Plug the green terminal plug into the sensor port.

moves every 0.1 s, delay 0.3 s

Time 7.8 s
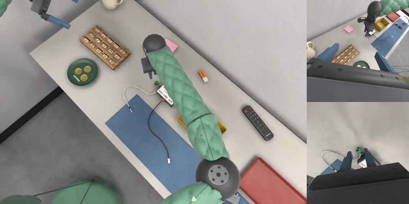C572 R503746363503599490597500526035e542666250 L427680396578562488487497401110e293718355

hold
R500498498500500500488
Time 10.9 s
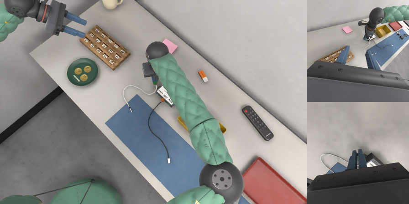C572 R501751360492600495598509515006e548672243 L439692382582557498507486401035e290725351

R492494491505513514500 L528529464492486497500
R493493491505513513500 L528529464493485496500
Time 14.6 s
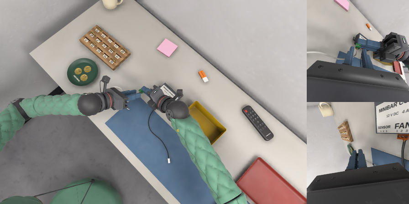C572 R489739345439550562535587464005e571699195 L484737340578550538562450439023e336776331

hold
hold
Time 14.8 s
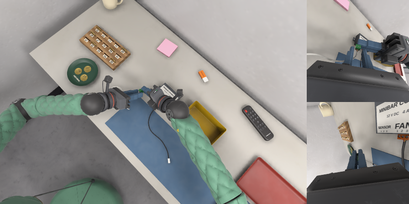C572 R489739345439550562535587464005e571699195 L486739340578550539562450440023e337776330

L499498499500500500476
hold
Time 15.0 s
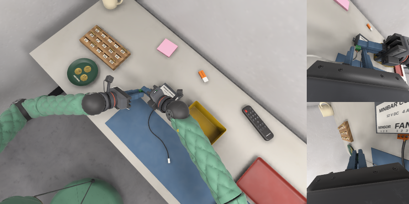C572 R489739345439550562535587464005e571699195 L486739340578550539562450440023e337777330

L499499500
hold
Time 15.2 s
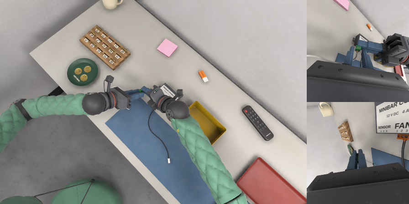C572 R489739345439550562535587464005e571699195 L486739340578550539562450440023e337777330

hold
hold
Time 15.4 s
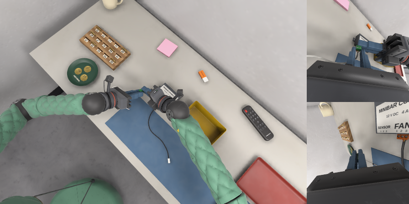C572 R489739345439550562535587464006e571699195 L486739340578550539562450440014e337776330

R498499499500500500512
hold
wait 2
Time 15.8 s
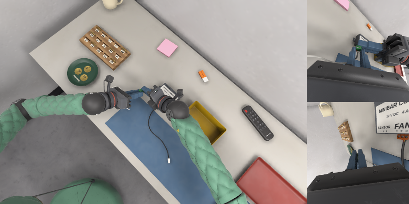C572 R489739345439550562535587464006e571699195 L486739341578550539562450440014e337776330

R501496498
R504493494
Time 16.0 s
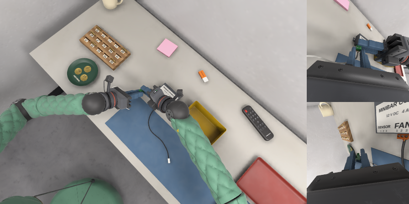C572 R489739345439550562535587464018e571699195 L486739341578550539562450440014e337776330

R511488487 L500499499501500500500
R519482479 L501500499502500501500
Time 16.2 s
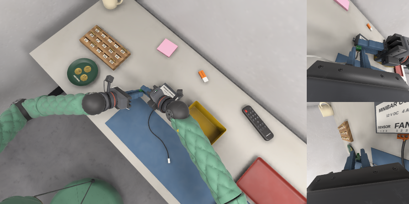C572 R489739344439550562535587464018e571699194 L486739341578550539562450440014e337777330

R526476472 L503503498504500504500
R529474468e506494466 L507507496507500507500
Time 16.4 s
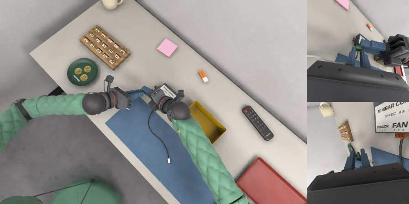C572 R491737342439550562535587464018e572698191 L487739340578549539562450439014e337777330

R529475470 L509509496509500509500
R522479477 L508508496508501509500e512483517
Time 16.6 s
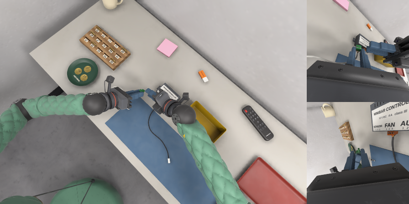C572 R497732336439550562535587464018e573697183 L487740340577550540563453438014e338776331

R517484481 L507507496508501508500e505460536
R515485484500500500532 L506507497508501508500e503442547
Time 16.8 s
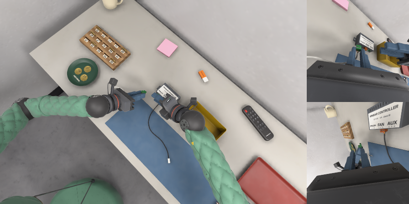C572 R504727329439550562535587465018e575694175 L490742339573553544566462435014e341775332

R510489488 L506507498507501508500e506437545
R506492492 L506508497507501509500e512439538
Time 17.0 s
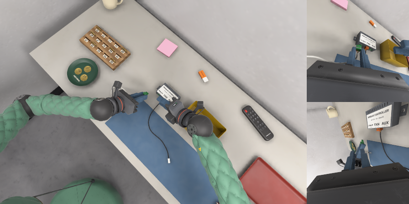C572 R508723325439550562535587465018e575693170 L492744338570554547568470433014e342767339

R504494494 L507508497507501509500e517447530
R502495496 L511511497507500508500e525448525
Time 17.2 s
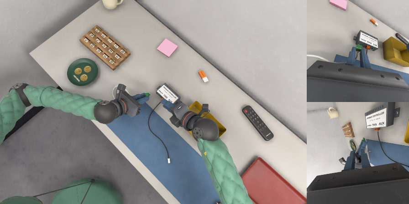C572 R511721322439550562535587464021e575692166 L493746338567555550569479431014e343753349

L514515498508500508500e530449521
L513513501506500507500e527460514
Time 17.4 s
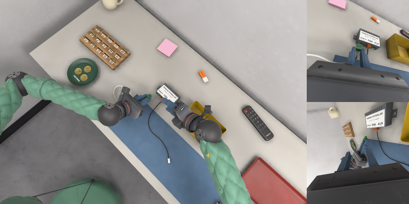C572 R513720321439550562535587464050e575692164 L495748337563556553570487429014e347742356

L510509504e516482506
L507504505500500501500
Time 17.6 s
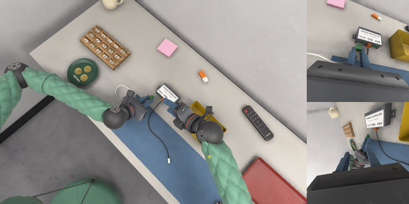C572 R513719321439550562535587465050e575692164 L499751337560556557570496429014e353730361

L503501504
L501498502
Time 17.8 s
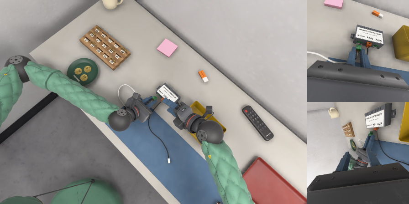C572 R513720321439550562535587464050e575692164 L501754338558557558571500429014e356725362

L500498501
hold
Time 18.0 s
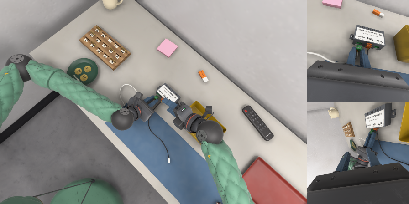C572 R513720321439550562535587464050e575692164 L502755339558558558571500429014e357725362

L500499500
R498499500
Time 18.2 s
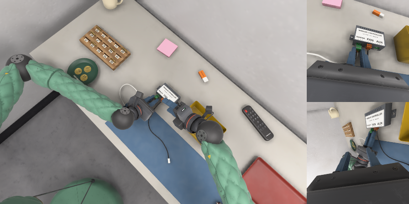C572 R513720321439550562535587464050e575692164 L503754339558558558571500429014e357725362

hold
hold
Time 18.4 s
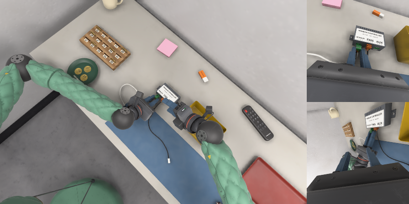C572 R513720321439550562535587464050e575692164 L503755339558558558571500429014e357725362

hold
L498497500500501500500
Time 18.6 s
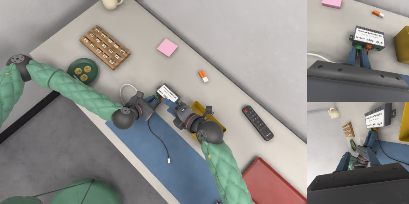C572 R513720321439550562535587464050e575692164 L503755340558558558571500429014e357725362

L499497500
L500497501500501500500
L500498501
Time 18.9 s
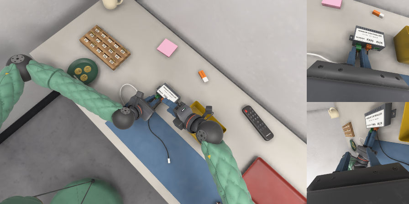C572 R513720321439550562535587464050e575692164 L503755339558558557570500429014e357725362

L500498501
L500499501
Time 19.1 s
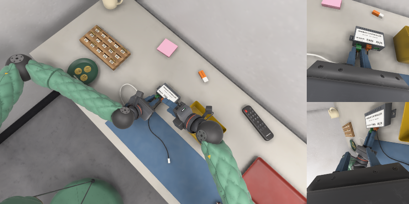C572 R513720321439550562535587464050e575692164 L503754340559558557570500428014e357725363

hold
hold
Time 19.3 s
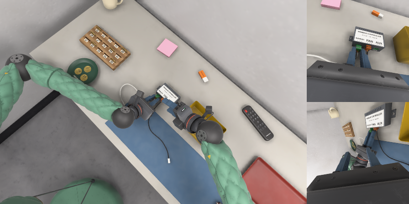C572 R513720321439550562535587464050e575692164 L503754340559558557570500428014e357725363

hold
L500499502
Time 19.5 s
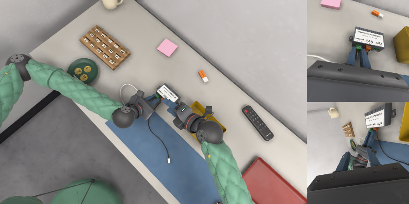C572 R513720321439550562535587464050e575692164 L503754340559558557570500428014e357725363

L501499502
L502499503
L503500504
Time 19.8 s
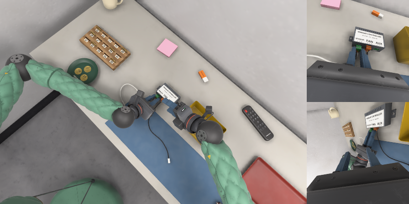C572 R513720321439550562535587464050e575692164 L503754340559558557569500428014e357725363

L504500504
L504501504
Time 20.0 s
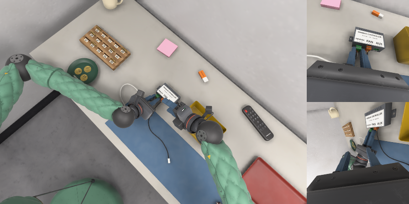C572 R513720321439550562535587465050e575692164 L503754340559558557570500428014e357725363

hold
L503501504
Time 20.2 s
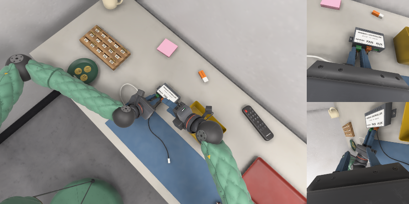C572 R513720321439550562535587465050e575692164 L504754341558558557570500428014e358725362

L501500502
L499499500
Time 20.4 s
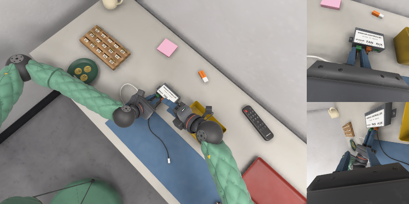C572 R513720321439550562535587465050e575692164 L504754341558558557570500428014e358725362

L498498499
hold
hold
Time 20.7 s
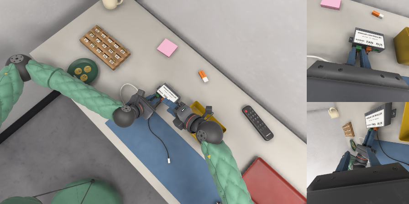C572 R513720321439550562535587464050e575692164 L504754341559558557570500428014e357725362

L499498499500500499510
L499498499500500499505
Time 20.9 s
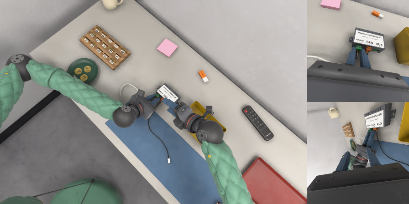C572 R513720321439550562535587464050e575692164 L504754341559558557570500428014e357725363

hold
hold
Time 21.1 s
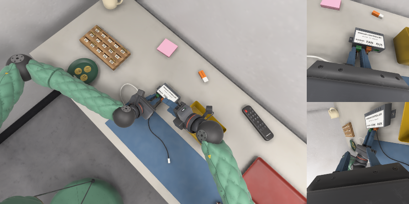C572 R513720321439550562535587464050e575692164 L504754341559558557570500428014e357725362

hold
hold
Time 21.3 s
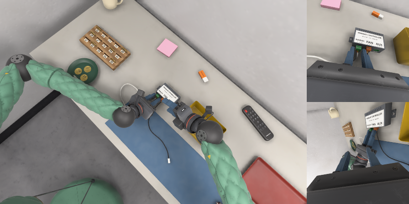C572 R513720321439550562535587464050e575692164 L504754341559557557570499428024e357725362

L498499500
L498499499498500502500
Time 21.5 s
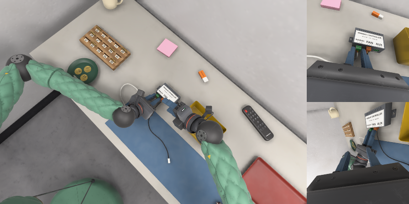C572 R513720321439550562535587464050e575692164 L504754341559557557570499428019e357725362

L497500498496500505500
L496500497493500508500e508491502
L495500496490499510500e511489502
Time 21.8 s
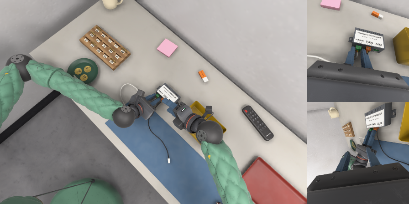C572 R513720321439550562535587464050e575692164 L504754341559558557570499428019e357725362

L495499496491499509500
L496500497494500506500
